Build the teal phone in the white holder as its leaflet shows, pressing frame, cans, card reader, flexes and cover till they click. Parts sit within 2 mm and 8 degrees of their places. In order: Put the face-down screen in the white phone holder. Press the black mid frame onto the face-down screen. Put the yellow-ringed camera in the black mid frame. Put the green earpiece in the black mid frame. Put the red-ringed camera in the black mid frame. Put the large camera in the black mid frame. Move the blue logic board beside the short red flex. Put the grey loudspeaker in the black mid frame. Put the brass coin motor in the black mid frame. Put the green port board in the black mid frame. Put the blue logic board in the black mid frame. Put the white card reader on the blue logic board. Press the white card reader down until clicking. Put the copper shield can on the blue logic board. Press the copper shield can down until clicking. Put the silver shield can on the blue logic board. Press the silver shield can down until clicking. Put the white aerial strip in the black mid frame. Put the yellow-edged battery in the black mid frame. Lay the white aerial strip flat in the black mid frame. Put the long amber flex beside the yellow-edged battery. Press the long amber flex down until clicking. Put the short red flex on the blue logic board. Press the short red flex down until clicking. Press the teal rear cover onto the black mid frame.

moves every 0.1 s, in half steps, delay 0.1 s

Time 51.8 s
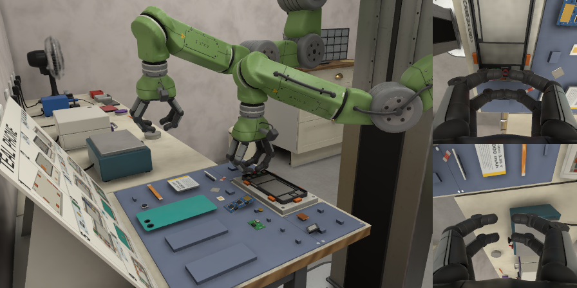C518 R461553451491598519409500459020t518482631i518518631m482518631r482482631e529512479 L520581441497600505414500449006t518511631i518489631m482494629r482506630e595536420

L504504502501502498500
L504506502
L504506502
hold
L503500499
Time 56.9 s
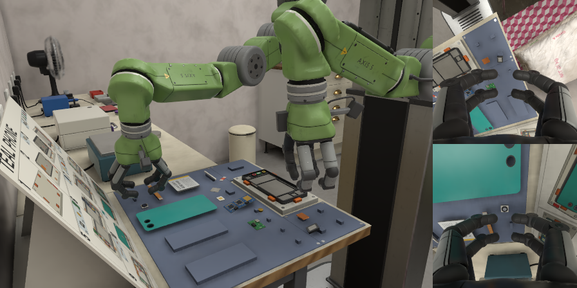C518 R456578411491598519409500459020t518482631i518518631m482518631r482482631e517515454 L539559375508600503508502400022t518519631i518481631m482481631r482519630e600518409

R501504503e496492498
R501512503e498492499
R501524503
R503532503
R503528503
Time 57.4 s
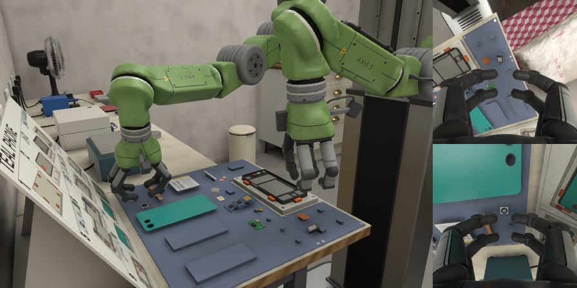C518 R456581412491598519409500459020t518482631i518518631m482518631r482482631e517514454 L539559375508600502508502400022t518519631i518481631m482481631r482519630e600518409

R504518502t500503500i500497500m500497500r500503500
R502506501t500505500i500495500m500495500r500505500
Rt500505500i500495500m500495500r500505500
R502498501t500504500i500495500m500495500r500505500
Rt500503500i500496500m500496500r500504500
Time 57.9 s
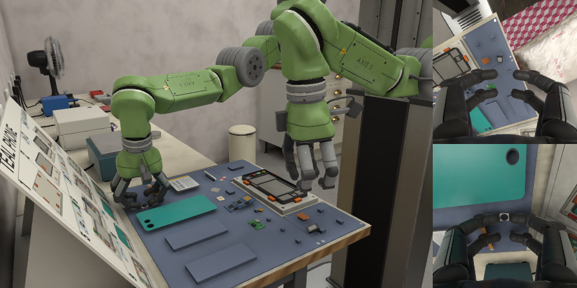C518 R456585412491598519409500459012t518486631i518514631m482514631r482486631e516515454 L539559375508600502508502400022t518519631i518481631m482481631r482519630e600518409

Rt500499499i500498499m500498499r500502499
Rt500502498i500495497m500496497r500504497
hold
Rt500504498i500494497m500496498r500504498
R504496502i500493497m500497499r500504499
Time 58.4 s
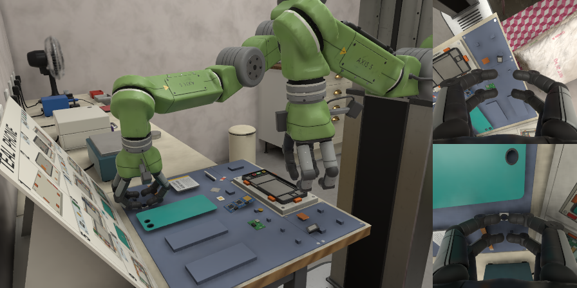C518 R456585412491598519409500459010t518487630i518512630m482509628r482492629e516515454 L539559375508600502508502400022t518519631i518481631m482481631r482519630e600518409

R506480502t500505498i500492497m500496499r500504499
R514464504500492500500t500506498i500491496m500496499r500504499
R540460513500470500500t500506497
R570466523500446500500i500491495m500496498r500504498 L504500502
R591476532502430501500
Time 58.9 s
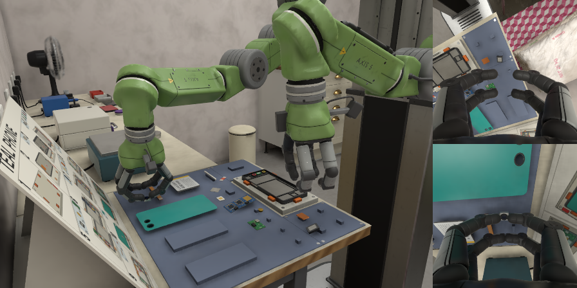C518 R459580413490598518413500451009t518487631i518512631m482507628r482494629e520518457 L539559375509600502508502400022t518519631i518481631m482481631r482519630e600518409

R597482537502424501500r500503498
R600490536503420499500t500505497i500492496m500498499r500502499
R598496535503420499500i500493496
R597500533503420499500i500493497m500499500r500501500
R597502533504420500500t500504498
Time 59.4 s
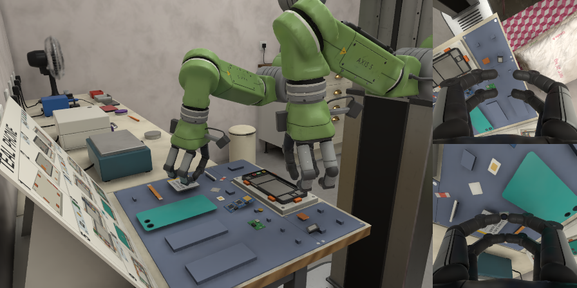C518 R483575421480598506463498407009t518487631i518512631m482507628r482494629e543531476 L539559376509600502508502400022t518519631i518481631m482481631r482519630e600518409

R598504535504420500500i500494497
R596506534503422499500r500501499
R589510531501428498500i500495497m500500499e554502573
R578514527503438499500t500503498r500500499e542498564
R553516518503456499500m500501500e528500542
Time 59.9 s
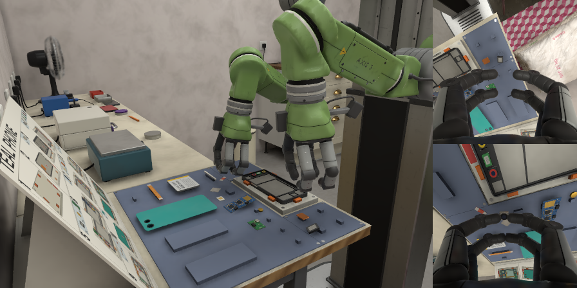C518 R508577430480598492537500407009t518487631i518512631m482507629r482494629e563535500 L539559376509600502508502400022t518519631i518481631m482481631r482519630e600518409

R531518509501476498500m500499500e514504523
R514512504501490498500t500504498i500494497r500501500e505502509
Ri500496498m500499500r500500501e502500501
Rt500503498
hold
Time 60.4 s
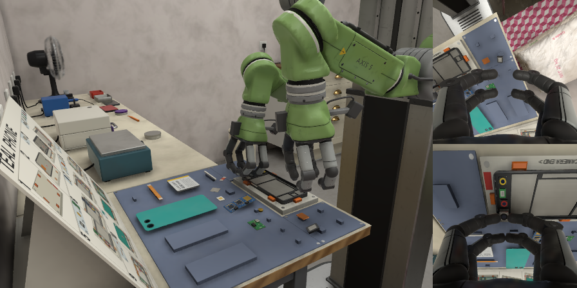C518 R514580432482598489552500414009t518487631i518512631m482507629r482493629e565535503 L539559376509600502508502400022t518519631i518481631m482481631r482519630e600518409

hold
R501502498503502499500
R501504498504504500500
R501506498
R501508498
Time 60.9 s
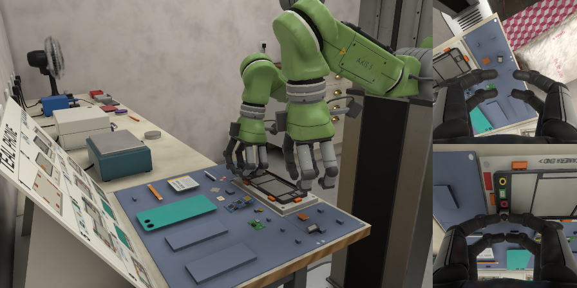C518 R514580432482598491550501414009t518487631i518512631m482507629r482493630e565535502 L539559376508600502508502400022t518519631i518481631m482481631r482519630e600518409

hold
hold
hold
Ri500494497r500501499
Rt500504498i500493496m500498499r500502498
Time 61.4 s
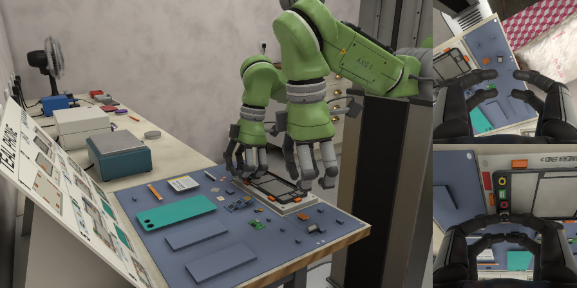C518 R514581432482598492550502413009t518487630i518512631m482507629r482493630e564535502 L539559376508600502508502400022t518519631i518481631m482481631r482519630e600518409

Ri500492496r500503498
R504498500t500505498i500491495m500497498r500503498
Rm500496498r500504498
R503500499500500500500
Rt500504498i500493496m500499500r500501500
Rt500502499i500495497m500501501r500499501
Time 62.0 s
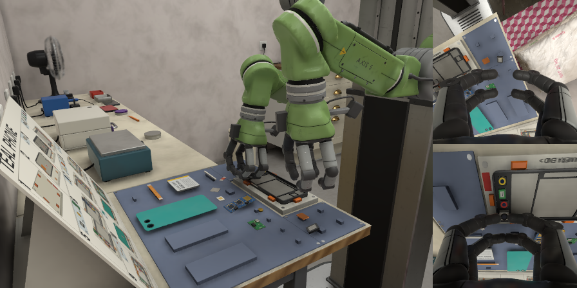C518 R514581432482598492550502413009t518487631i518512631m482506628r482494628e565535502 L539559376508600502508502400022t518519631i518481631m482481631r482519630e600518409

Ri500496498
Rt500501500i500499500m500500499r500500499
Rt500499500i500501500
Rt500498500m500500499r500500499
Rt500497500i500502500m500502500r500498500
Rt500496500i500503500m500503500r500497500
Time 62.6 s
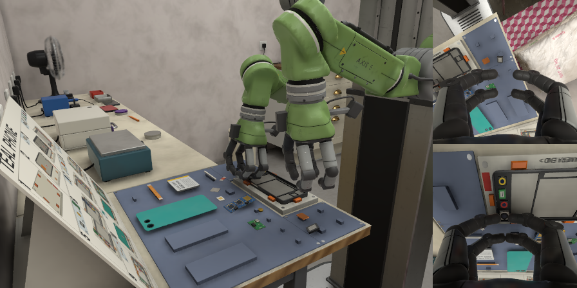C518 R514581432482598492550502413011t518486630i518513631m482508628r482493629e564535502 L539559376508600502508502400022t518519631i518481631m482481631r482519630e600518409

Rt500494501i500506500m500508501r500492501
Rt500494500m500508501r500492501
Ri500503499m500507501r500493501
R503496499t500497501m500504501r500496501
R500482489502500496500t500501501m500502501
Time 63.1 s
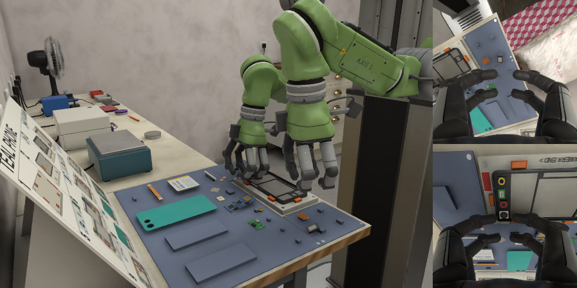C518 R514581432482598492550502413023t518480630i518518631m482516629r482484630e564535502 L539559376508600502508502400022t518519631i518481631m482481631r482519630e600518409

R498470473506500492500t500506500i500497500m500498501r500502501
R493474436511500479500t500505499i500498499m500499500r500502500
R490486400519500467500t500505498i500494498m500495498r500505498
R487494383520502463500t500499500i500499500m500499500r500501500
R488502391516500468500t500502499i500496499m500496499r500504499
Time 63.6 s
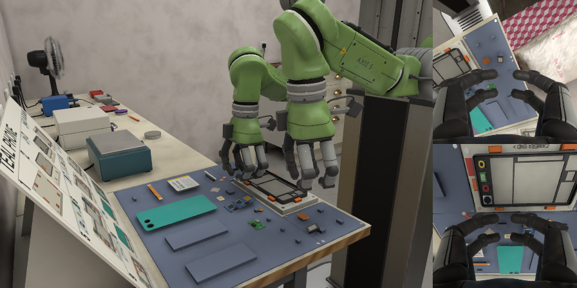C518 R513577420497600500550501413015t518484630i518516630m482516630r482485630e554530485 L539559376508600502508501400022t518519631i518481631m482481631r482519630e600518409

R492504421509500478500t500500501i500500501m500500501r500500501
R498504454503500488500t500501500i500498500m500498500r500502500
R503504482t500504499i500494498m500494498r500505498
Rt500501501i500501501m500501501r500499501
R502500501t500500501
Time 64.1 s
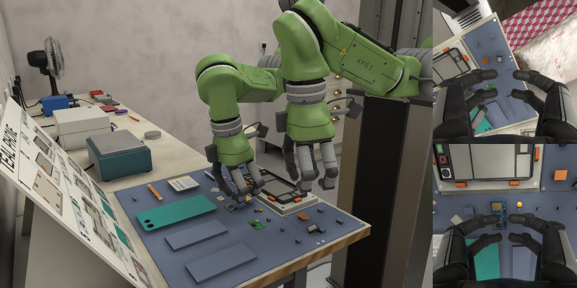C518 R511578402515599509550501413010t518486630i518512629m482512629r482488629e542522463 L539559375508600502508502400022t518519631i518481631m482481631r482519630e600518409

hold
hold
R504506500r500499500
R506514502
R507524505
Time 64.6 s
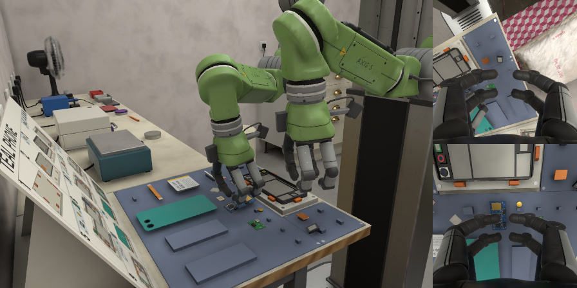C518 R511578402514599508550500413012t518486631i518514631m482514631r482486631e542523463 L539559375508600502508502400022t518519631i518481631m482481631r482519630e600518409

R507530505
R506528502
R504520502t500503500i500497500m500497500r500503500
R504508502497500501500t500505500i500495500m500495500r500505500
R504502502t500505500i500495500m500495500r500505500
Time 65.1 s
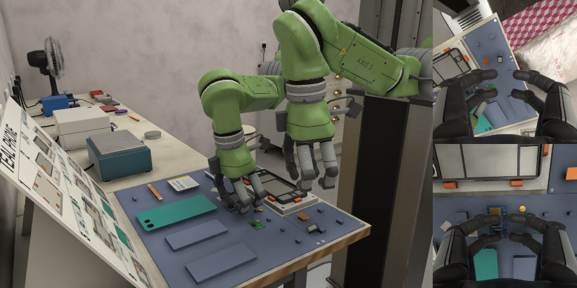C518 R512585403514599508550500413010t518488631i518513631m482513631r482487631e543526465 L539559375508600502508502400022t518519631i518481631m482481631r482519630e600518409

Rt500504500i500495500m500495500r500505500
Rt500503500i500495500m500495500r500500499
Rt500503500i500495500m500500499
Rt500500499i500497498m500497498r500504498
Rt500502497i500494495m500495496r500507497
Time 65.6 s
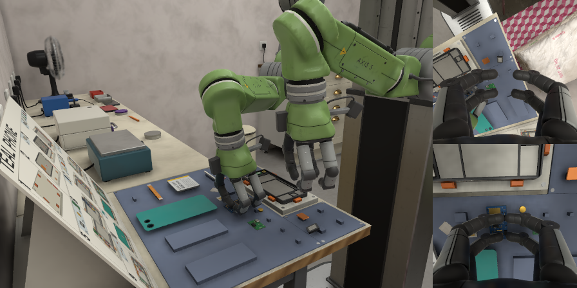C518 R512585403514599507550499413000t518492631i518508632m482509631r482490630e543527465 L539559375508600502508502400022t518519631i518481631m482481631r482519630e600518409

Rt500503497m500494497
Rt500505497i500492495m500493497r500507497
Ri500491495m500492497r500508497
Rt500506497i500490494m500492496r500509496
Rt500506496m500491495r500510494
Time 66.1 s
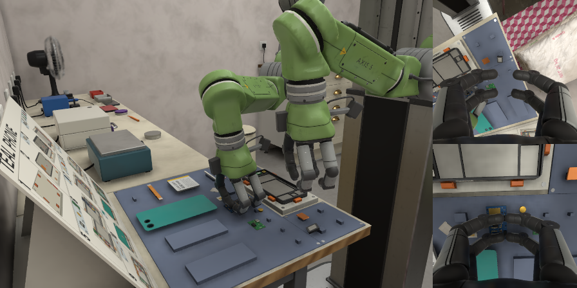C518 R512585403514599507550499413000t518492630i518508631m482509631r482492630e543527465 L539559375508600502508502400022t518519631i518481631m482481631r482519630e600518409

Rt500507496i500489493m500490495r500511494
hold
hold
R502482501 L499498508
R503460503 L496502516
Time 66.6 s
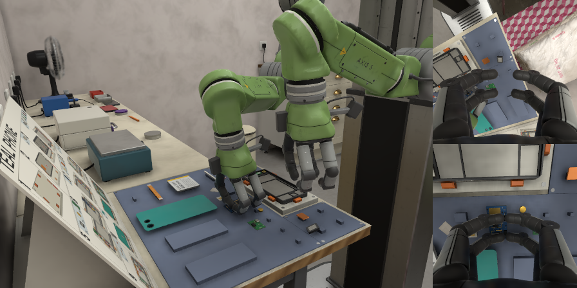C518 R512585403514599507550499413000t518492631i518508631m482509631r482492631e543527465 L539559376508600502508502400022t518519631i518481631m482481631r482519630e600518409

R502432516499500502500 L494528519
R500414535498500504500 L496560516
R500418567497500507500e522464555 L497576512
R498436597495500511500 L497576507
R498462617497500512500 L500558504
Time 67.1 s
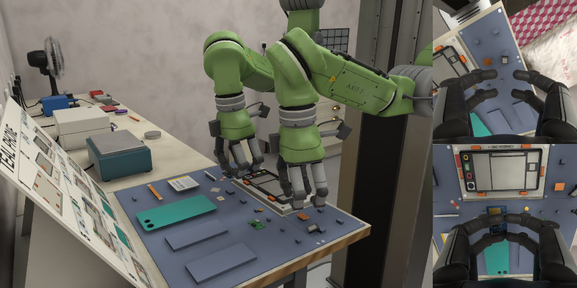C518 R512567413510599504550499413000t518492631i518508631m482508631r482492631e546521472 L537571379509600502508502400022t518519631i518481631m482481631r482519630e600526409

R498484623497500512500m500490494r500511492 L501536503
R499502615498498510500e549522584 L502516501
R500512598499498508500
R499516569500500504500
R498512540
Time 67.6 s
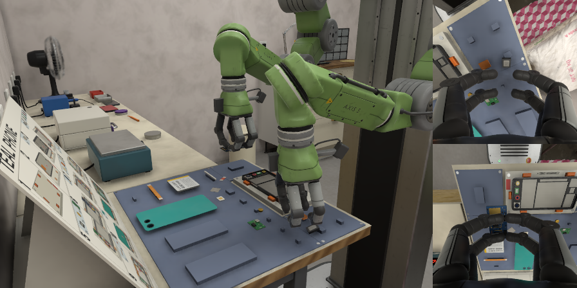C518 R511565442501600499550499414000t518492631i518508631m482509631r482492631e559524496 L537578380508600502508502400022t518519631i518481631m482481631r482519630e600533410

R500508520
R502502505502500501500
hold
hold
L506506501
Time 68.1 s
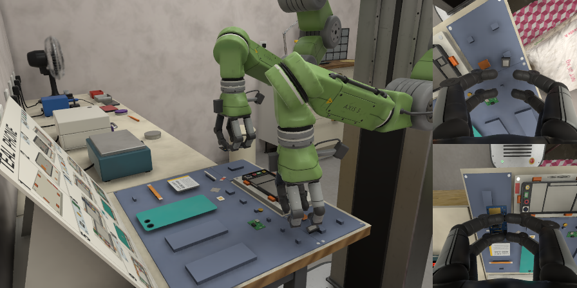C518 R510567445500600500550500414000t518492631i518508631m482509631r482492631e562525499 L537578380508600502508502400022t518519631i518481631m482481631r482519630e600533410

L509512499501498498500
L513522499502498496500e504502502
L513528499e506504502
L515528500501498498500e509506504
L513518501t500496500i500503500m500503500r500498500
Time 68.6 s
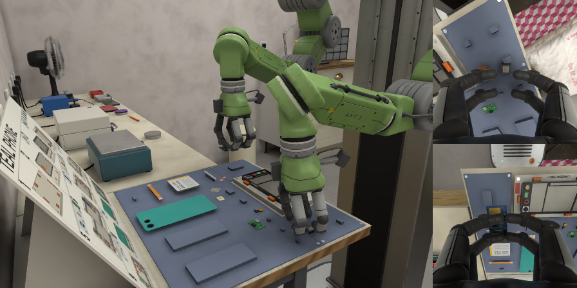C518 R510567445500600500550500414000t518492631i518508631m482509631r482492631e562524499 L539583380510599503509502400022t518519631i518481631m482481631r482519630e602534410

L506508501t500494500i500505500m500505500r500495500
Li500505500m500505500
Rt500506496r500512492 L503500499t500496500i500505500m500505500r500495500
Li500504500m500504500r500496500
Lt500501499i500502499m500501500r500499500
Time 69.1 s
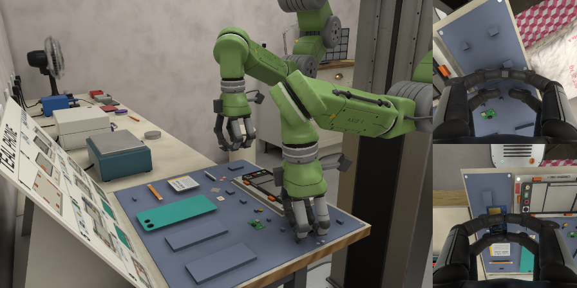C518 R510567445500600500550500414000t518492631i518508631m482509631r482492631e562525499 L540585380511599503510502400012t518513631i518486631m482487631r482514630e603535411

Lt500499498i500505497m500503498r500497498
Lt500496496i500509494m500507495r500494496
Lt500494496i500510494m500508495r500492495
L503496499
L504478502499504502500t500492496i500512494m500505498r500495498
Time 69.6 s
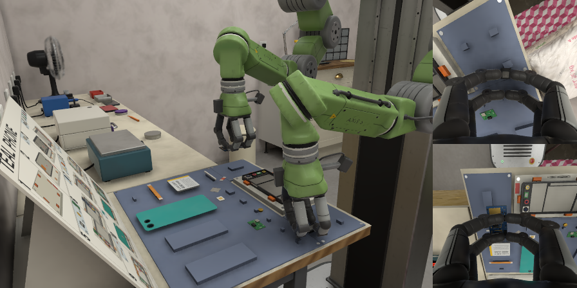C518 R510567445500600500550500414000t518492631i518508631m482509631r482492631e562525499 L540585380511599503510502400012t518514630i518487631m482494626r482507627e603535411

Rm500491495r500512491 L504460510500510504500m500504499r500496499
L507456535501532513500
L509464560501556522500
L512476579503570528500t500493496i500510495m500502499r500497499
L512486583507576529500t500494497i500509496m500501500r500499500
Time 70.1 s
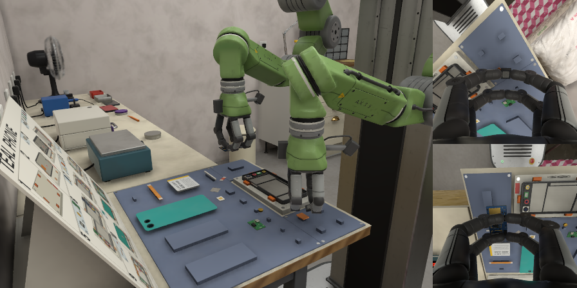C518 R510567445500600500550500414000t518492631i518508631m482509631r482492631e562525499 L541576391497600502474501403011t518514631i518487631m482494627r482507627e613533415

R503500499 L512494583512578527500i500508496
L511500581517578527500t500495497i500507496m500500501r500501500
L512508575520572524500t500496498i500506497m500499501
L509512565520564519500i500505498m500498501r500501501
L506516546515544511500t500497498
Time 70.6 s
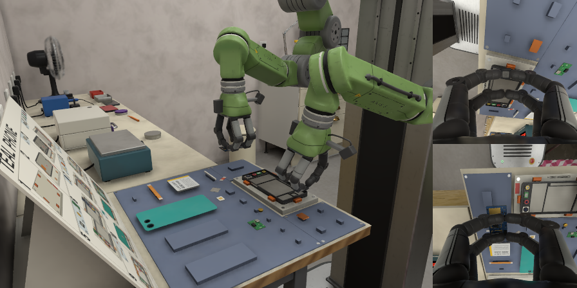C518 R510567445500600500550500414000t518492631i518508631m482509631r482492631e562525499 L543576410483597520423500436011t518514631i518487631m482493629r482508628e625535419

L504518526510524507500r500501501
L502512510506510502500
Rr500513490 L503504503i500505497
Lt500496498
L503500499i500506496m500501499r500499499
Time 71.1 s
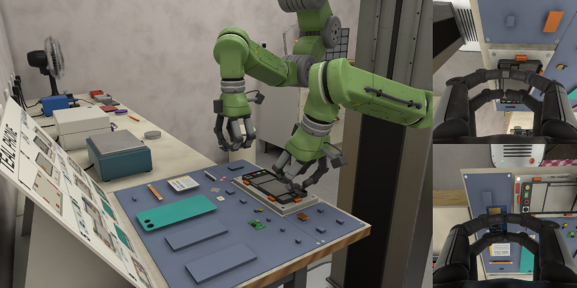C518 R510567445500600500550500414000t518492631i518508631m482509631r482492631e562525499 L543579416484594529414501450011t518514631i518487631m482492629r482509629e626536419

hold
Li500507496
Lt500495497m500501499r500499499
Lm500502499
L504502500i500508496r500498499
L504504500497500501500
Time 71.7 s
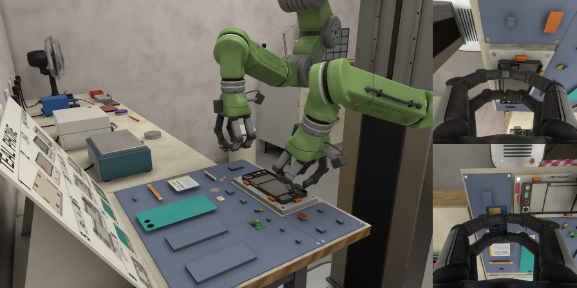C518 R510567445500600500550500414000t518492631i518508631m482509631r482492630e562525499 L543579416484594529414501449011t518514631i518487631m482493628r482508628e626536419

L504506500
L504506500497498501500
L504506500
hold
hold
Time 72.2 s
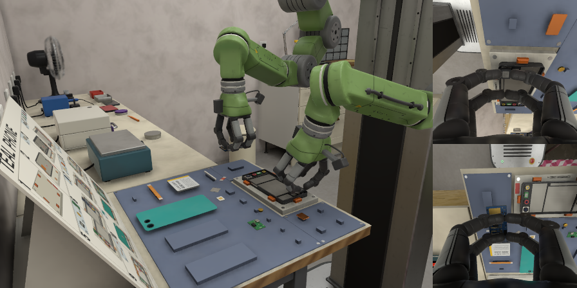C518 R510567445500600500550500414000t518492631i518508631m482509631r482492630e562525499 L544580416483595527414499449011t518514631i518487631m482493628r482507628e627536419

Li500507496m500500501r500500501
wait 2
L501498498t500496498i500506497
hold
Lm500499500r500501500
Li500505498
Lt500497498
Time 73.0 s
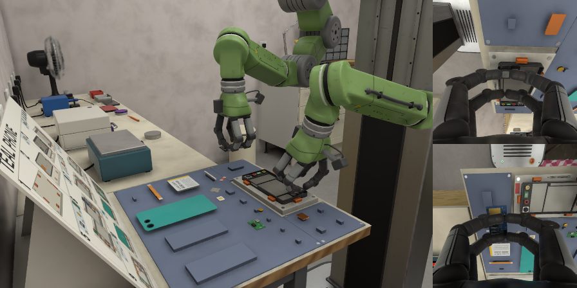C518 R510567445500600500550500414000t518492631i518508631m482509631r482492630e562525499 L544580416483595527414499449011t518514631i518487631m482492629r482508629e627536419

hold
Lt500498499i500503499
Lt500500501i500500499
Rt500505497i500488492 Lt500501500i500499500m500499500r500501500
Lt500502500i500498500m500498500r500502500
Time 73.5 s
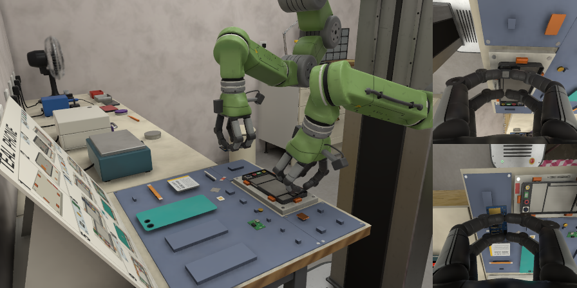C518 R510567445500600500550500414000t518492631i518508631m482509631r482492630e562525499 L544580416483595527414499449011t518514632i518487631m482492629r482509629e627536419

Lt500503499i500496500m500495500r500505500
Lt500505500i500494500m500491501r500509501
Lm500492501
Lt500502499m500494501
Lm500497501
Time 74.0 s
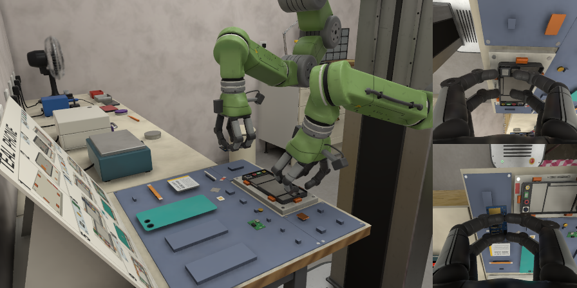C518 R510567445500600500550500414000t518492631i518508631m482509631r482492630e562525499 L544580416483595527414499449022t518520631i518481631m482483630r482517630e627536419

L501494498500498500500t500499500r500501501
L497482497498490499500i500500499
L489478491497472497500t500498500i500502499m500501500r500499500
L478482484496450494500t500496498i500506497m500505498r500495498
L470490479494434493500t500499500i500501500m500501500r500499500
